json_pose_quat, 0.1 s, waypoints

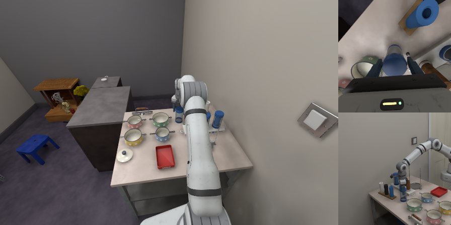R 726 -181 875, 0 0 -100, -69 -73 0, 70. Base. Camera 6 124 1491, 74 -23 -63, -30 -95 0
{"arm": {"position": [0.726, -0.181, 0.875], "rotation": [0.002, 0.929, -0.370, 0.000], "gripper": 0.070}, "base": [0.000, 0.000, 0.000]}

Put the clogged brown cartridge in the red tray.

{"arm": {"position": [0.714, -0.188, 0.934], "rotation": [0.003, 0.929, -0.370, -0.003]}, "base": [-0.001, 0.000, 0.000]}
